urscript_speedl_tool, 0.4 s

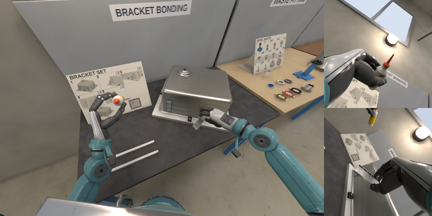R 201 435 334, -24 74 63, -69 -58 43, 21, tips 15 28 125, 21 64 125, 4 65 125. L -155 282 288, 56 -18 81, 68 65 -34, 30, tips 14 -22 125, 21 -67 126, 4 -68 126. Base. Head 6 48. Camera 1392, 0 74 67, 100 0 0

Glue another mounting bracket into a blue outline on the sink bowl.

speedl(in_tool([-0.044, -0.087, 0.036, 0.15, -0.86, -0.64]), a=5) # right
rq_move(238) # right
set_thumb([0.000, 0.000, 0.000]) # right
set_index([0.000, 0.000, 0.000]) # right
set_middle([0.000, 0.000, 0.000]) # right
speedl(in_tool([0.000, 0.000, 0.000, 0.00, 0.00, 0.00]), a=5) # left
rq_move(215) # left
set_thumb([0.004, 0.000, 0.001]) # left
set_index([0.000, 0.000, 0.000]) # left
set_middle([0.000, 0.000, 0.000]) # left
set_base([0.000, 0.000, 0.000])
set_head([0.00, 0.00])
